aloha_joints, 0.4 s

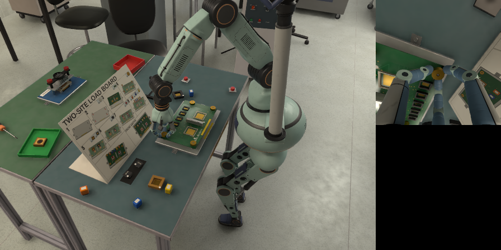R joints -34 26 110 -7 37 59, 367 263 48, 0 0 -100, 94 -33 -1, 24, tips 0 -21 147, 17 10 148, -17 10 146. Torso joints 275. Base. Camera 69 1169 987, 15 -71 -68, -98 -21 1
[-0.597, 0.461, 1.923, -0.120, 0.649, 1.029, 0.17, 0.000, -0.021, 0.147, 0.017, 0.010, 0.148, -0.017, 0.010, 0.146, 0.275, 0.000, 0.000, 0.000]

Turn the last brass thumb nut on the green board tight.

[-0.597, 0.461, 1.923, -0.120, 0.648, 1.029, 0.03, 0.000, -0.002, 0.138, -0.008, -0.004, 0.132, 0.006, -0.003, 0.133, 0.275, 0.000, 0.000, 0.000]
